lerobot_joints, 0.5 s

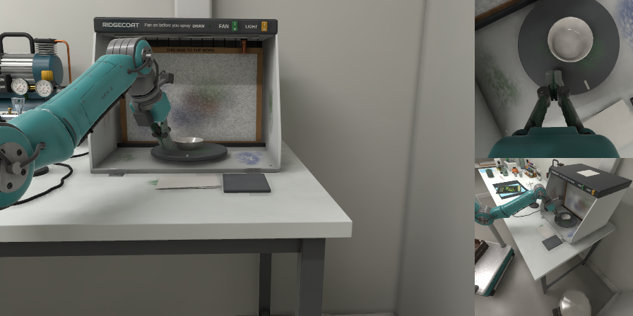R joints -25 26 89 -2 -81 3, 971 309 56, 52 21 -83, 38 -93 0, 0. Camera 349 -480 243, 72 65 -22, 67 -74 1
{"j1.pos": -25.4, "j2.pos": 26.2, "j3.pos": 89.2, "j4.pos": -2.1, "j5.pos": -81.5, "j6.pos": 2.9, "grip.pos": 0}

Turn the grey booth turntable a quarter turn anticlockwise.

{"j1.pos": -24.6, "j2.pos": 25.3, "j3.pos": 89.1, "j4.pos": -1.6, "j5.pos": -80.4, "j6.pos": 2.1, "grip.pos": 0}
